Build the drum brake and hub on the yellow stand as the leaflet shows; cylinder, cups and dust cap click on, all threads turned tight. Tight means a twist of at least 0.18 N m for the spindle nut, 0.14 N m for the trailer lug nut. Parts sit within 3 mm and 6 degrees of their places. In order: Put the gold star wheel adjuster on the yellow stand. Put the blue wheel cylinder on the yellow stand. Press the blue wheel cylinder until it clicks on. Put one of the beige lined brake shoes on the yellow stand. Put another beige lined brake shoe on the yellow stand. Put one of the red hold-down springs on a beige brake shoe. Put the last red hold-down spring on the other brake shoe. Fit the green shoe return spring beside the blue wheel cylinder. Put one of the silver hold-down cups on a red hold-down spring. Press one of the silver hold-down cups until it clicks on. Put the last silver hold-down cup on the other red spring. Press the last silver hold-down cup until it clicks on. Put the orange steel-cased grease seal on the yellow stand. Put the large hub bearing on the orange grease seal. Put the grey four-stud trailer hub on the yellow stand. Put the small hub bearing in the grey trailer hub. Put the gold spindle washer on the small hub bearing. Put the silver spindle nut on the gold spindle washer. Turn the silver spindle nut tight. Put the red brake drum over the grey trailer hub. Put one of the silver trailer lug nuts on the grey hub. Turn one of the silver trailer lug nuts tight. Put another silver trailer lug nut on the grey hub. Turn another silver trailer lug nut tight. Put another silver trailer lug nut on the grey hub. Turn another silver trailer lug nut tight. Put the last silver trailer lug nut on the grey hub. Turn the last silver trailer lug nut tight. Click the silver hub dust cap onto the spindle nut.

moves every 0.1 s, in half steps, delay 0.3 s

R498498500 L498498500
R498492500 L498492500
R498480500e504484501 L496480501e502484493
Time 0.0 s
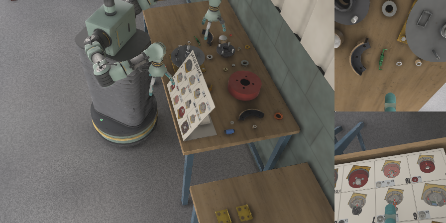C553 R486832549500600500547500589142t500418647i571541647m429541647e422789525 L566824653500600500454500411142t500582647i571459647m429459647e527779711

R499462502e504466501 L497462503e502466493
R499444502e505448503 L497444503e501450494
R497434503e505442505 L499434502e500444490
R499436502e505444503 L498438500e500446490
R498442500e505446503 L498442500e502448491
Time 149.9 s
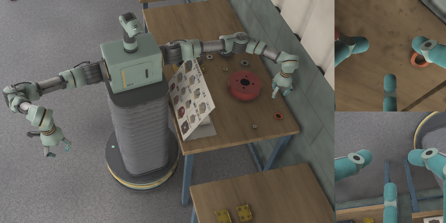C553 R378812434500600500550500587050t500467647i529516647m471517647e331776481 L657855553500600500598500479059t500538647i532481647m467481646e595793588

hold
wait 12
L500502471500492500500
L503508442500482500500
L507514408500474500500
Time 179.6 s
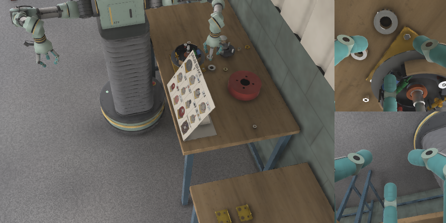C553 R337812572500600500559500581050t500467647i529516647m471517647e296776624 L568849624500600500469500405062t500539647i534481647m466480647e570789695

L499504502500506500500
L499498502
hold
hold
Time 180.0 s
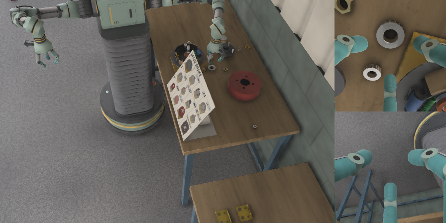C553 R337812572500600500559500581050t500467647i529516647m471517647e296776624 L570859624500600500445500417062t500539647i534481647m466480647e571791695

L499520502
L499544502
L498566504e499506484
L499572502
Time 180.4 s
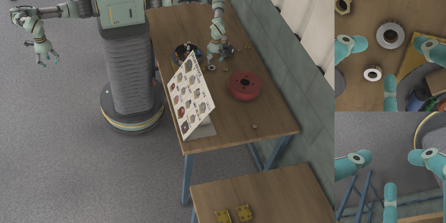C553 R337812572500600500559500581050t500467647i529516647m471517647e296776624 L570859624500600500444500417062t500539647i534481647m466480647e571791694

L499566502
L499554502
L499534502
hold
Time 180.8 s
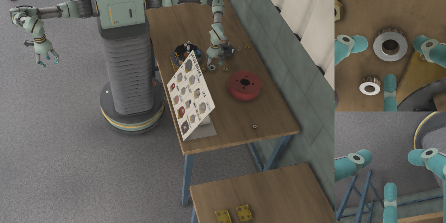C553 R337812572500600500559500581050t500467647i529516647m471517647e296776624 L570870624500600500444500417062t500539647i534481647m466480647e571792693

hold
hold
hold
hold
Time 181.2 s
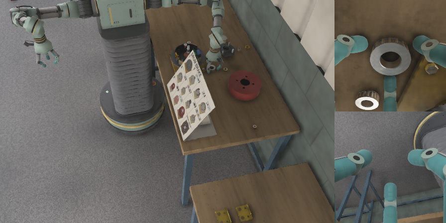C553 R337812572500600500559500581050t500467647i529516647m471517647e296776624 L570876624500600500444500417062t500539647i533480647m466480647e571793691

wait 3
Lt500495500i495503500m505503500
hold
Lt500495500m505503500
Lt500495500i495503500m505503500
Lt500495500i495503500m505503500
Lt500495500i495503500m505503500
Lt500497499i496502499m504502499
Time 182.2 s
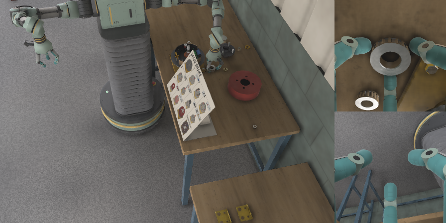C553 R337812572500600500559500581050t500467647i529516647m471517647e296776624 L570876624500600500444500417052t500534647i529483647m471483647e571793691

Lt500491497i489507495m512507495
Lt500485494i481511491m519511491
Lt500483494i479512490m521513490
L499494502
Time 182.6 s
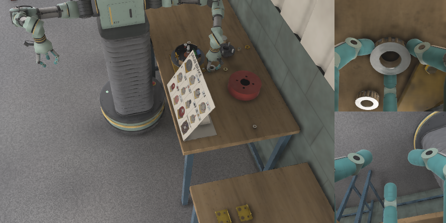C553 R337812572500600500559500581050t500467647i529516647m471517647e296776624 L570876624500600500444500417044t500530647i526485647m474485647e571793691

L499486502t500484494
L499474502
L499464502
L499456502
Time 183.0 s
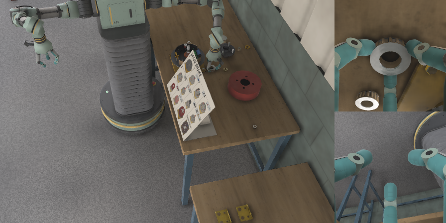C553 R337812572500600500559500581050t500467647i529516647m471517647e296776624 L570876624500600500444500417042t500529646i525486646m475485646e571793691

L499450502
L499456502
hold
L499486502
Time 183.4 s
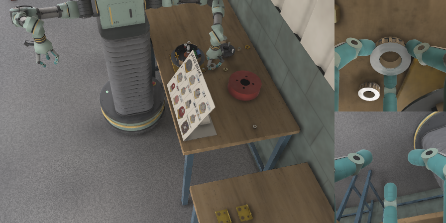C553 R337812572500600500559500581050t500467647i529516647m471517647e296776624 L570870624500600500444500417042t500529646i525486646m475485646e571793692

hold
hold
hold
L496466503501506498500
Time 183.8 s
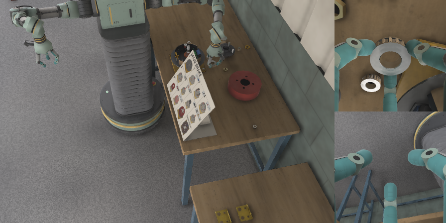C553 R337812572500600500559500581050t500467647i529516647m471517647e296776624 L570866624500600500444500417042t500529646i525486646m475485646e571792693

L491434504501512498500
L475404509498520499500
L458394516500526500500
L433396524500530500500
L416406531500532500500
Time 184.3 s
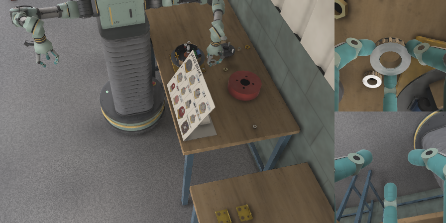C553 R337812572500600500559500581050t500467647i529516647m471517647e296776624 L570860624500600500441501419042t500529646i525486646m475485646e571790695

L404418533500534500500
L397428537500534500500
L390444537502534501500e497472492
L388464541502532501500
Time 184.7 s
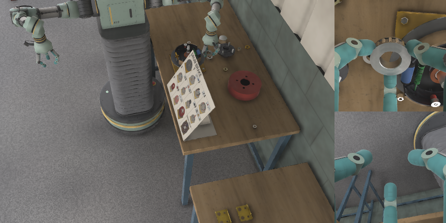C553 R337812572500600500559500581050t500467647i529516647m471517647e296776624 L558843628501600499428500431042t500529646i525486646m475485646e570788698

L399488537502528501500
L418504532502522501500
L447508520
hold
